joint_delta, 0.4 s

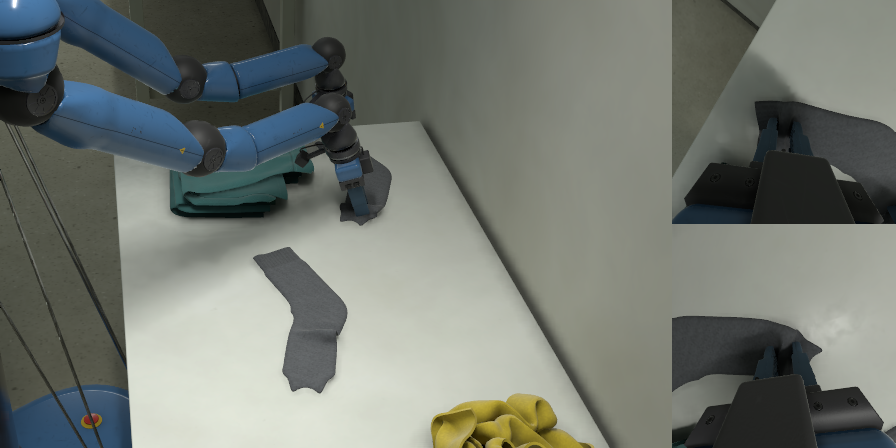R joints -30 49 41 -11 -77 41, 676 82 838, 29 -4 -95, -16 -99 0, 24. L joints 12 42 55 -2 -88 13, 687 350 836, 14 6 -99, 42 -91 0, 21. Torso joints 635. Base. Camera 202 -1587 1965, 20 80 -56, 97 -22 4

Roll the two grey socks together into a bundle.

R495515463496519510488 L496510476502510505488 B500500500
